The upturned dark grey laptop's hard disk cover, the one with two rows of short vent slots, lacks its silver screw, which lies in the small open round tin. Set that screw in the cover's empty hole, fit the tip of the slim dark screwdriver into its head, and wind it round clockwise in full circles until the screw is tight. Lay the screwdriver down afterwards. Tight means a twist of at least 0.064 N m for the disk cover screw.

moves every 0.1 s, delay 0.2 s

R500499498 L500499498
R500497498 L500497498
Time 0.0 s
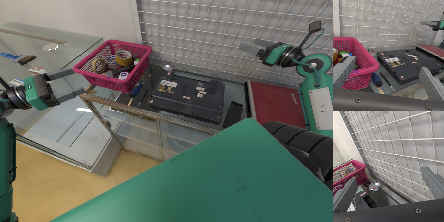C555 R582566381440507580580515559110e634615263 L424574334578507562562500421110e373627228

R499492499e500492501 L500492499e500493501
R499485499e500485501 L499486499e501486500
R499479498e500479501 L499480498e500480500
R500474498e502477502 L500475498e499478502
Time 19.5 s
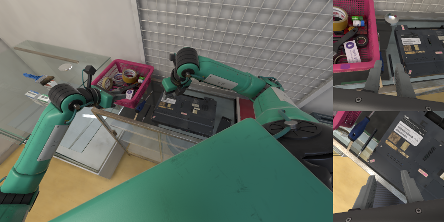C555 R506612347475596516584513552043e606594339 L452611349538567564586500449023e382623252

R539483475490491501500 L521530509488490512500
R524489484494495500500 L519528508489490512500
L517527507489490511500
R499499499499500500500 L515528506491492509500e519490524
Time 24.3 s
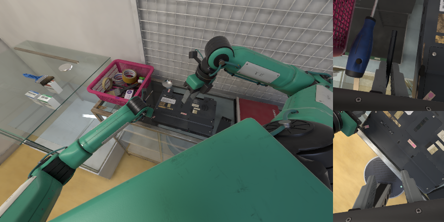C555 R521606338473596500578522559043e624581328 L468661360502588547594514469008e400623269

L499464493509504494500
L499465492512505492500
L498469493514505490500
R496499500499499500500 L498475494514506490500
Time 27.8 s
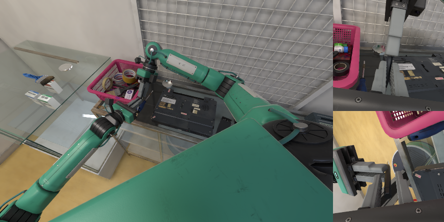C555 R466622357467580450544560567024e569601351 L465625354554517583584500445008e382632235

R500499499500500500476
hold
hold
hold
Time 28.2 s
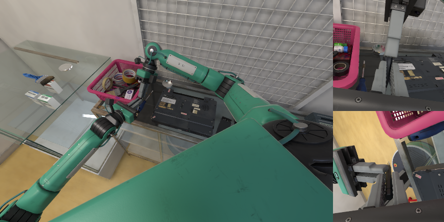C555 R466622357467580450544560567009e569601351 L466626355554517583584500445008e382632235

R500499498
hold
hold
L500499499500500500531
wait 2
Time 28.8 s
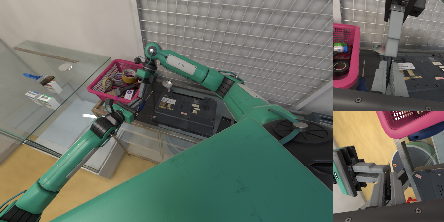C555 R466622357467580450544560567009e569601351 L466625354554517582584500445016e382632235

hold
R504503504503498500500
R512511514508495499500
R517512516512493497500
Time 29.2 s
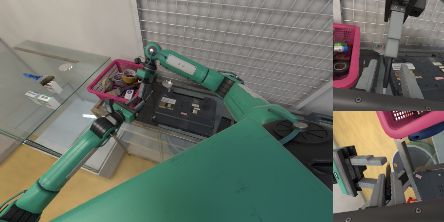C555 R467623358468581451543559568009e569601351 L466625355554517582584500445039e382632235

R517505510514491495500
R516498503515490494500
R516495500516490494500
R517493499515490494500
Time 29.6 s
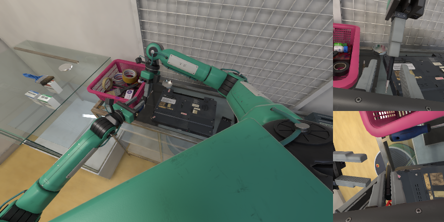C555 R474626363478591464537542583009e572597352 L465625354554517582584500445039e382632235

R517494498514489494500
R517496498514489494500
R515497497515490494500
R511503495514491495500
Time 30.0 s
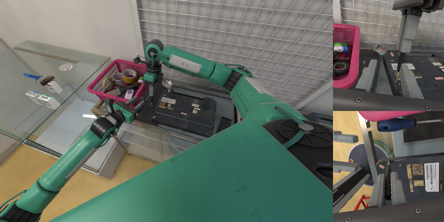C555 R481624363491598483525519595009e575592354 L466625355554517582584500445039e382632235

R508512495512491495500
R505514496508493495500
R502507498
R500501499
